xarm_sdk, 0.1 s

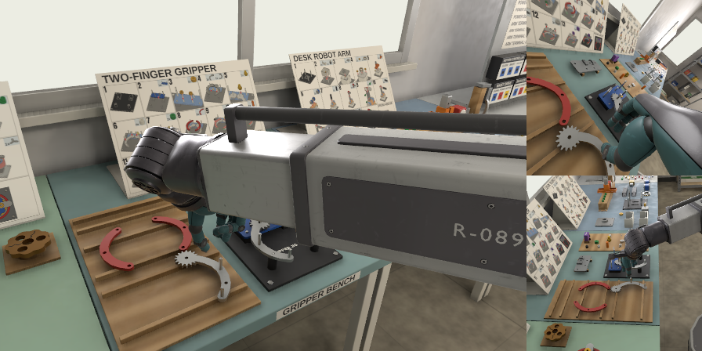R 600 183 77, 1 0 -100, 37 -93 0, 27, tips 15 27 122, 24 69 122, 7 68 123, -8 31 78, -18 32 70. Base. Camera 83 401 510, 75 -45 -48, -49 -87 5
arm.set_servo_cartesian([600.0, 183.4, 77.4, 179.7, -0.8, 21.4])
arm.set_gripper_position(244)
arm.move_thumb(15.2, 26.6, 122.0)
arm.move_index(23.9, 68.6, 122.4)
arm.move_middle(6.6, 68.1, 122.7)
arm.move_ring(-8.4, 31.1, 78.4)
arm.move_little(-18.4, 31.9, 70.5)
base.move(0.0, 0.0, 0.0)

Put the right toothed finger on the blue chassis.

arm.set_servo_cartesian([594.8, 180.9, 68.2, 180.1, -0.5, 15.3])
arm.set_gripper_position(243)
arm.move_thumb(15.3, 27.1, 122.0)
arm.move_index(23.9, 67.9, 122.4)
arm.move_middle(6.6, 67.6, 122.7)
arm.move_ring(-8.5, 31.0, 78.1)
arm.move_little(-18.1, 32.3, 71.0)
base.move(0.1, -0.1, 0.0)
